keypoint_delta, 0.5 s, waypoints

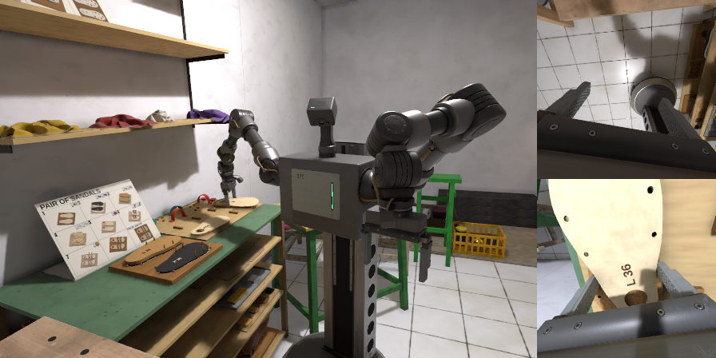R -240 527 1842, 6 99 13, -26 14 -96, 94. L 248 346 648, 0 100 0, -72 0 69, 110. Base. Camera 568, -1 22 98, 100 5 0

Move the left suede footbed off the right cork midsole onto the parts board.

R547498484499500490503498509 L500500500 B500500500
